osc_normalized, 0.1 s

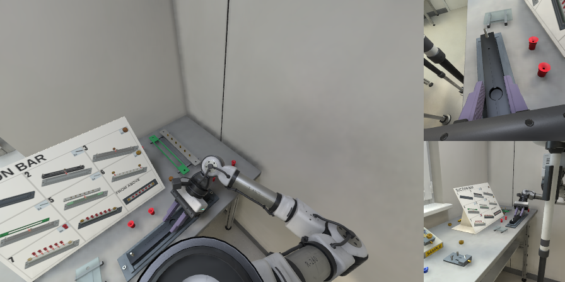R 452 85 41, -45 67 -58, 83 55 -1, 32. Base. Head -9 46. Camera 250 -13 598, 69 -11 -72, -16 -99 0

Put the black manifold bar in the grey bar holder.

[-0.001, -0.002, -0.016, 0.000, 0.000, 0.000, 1.00, 0.000, 0.000, 0.000, 0.000, 0.000]
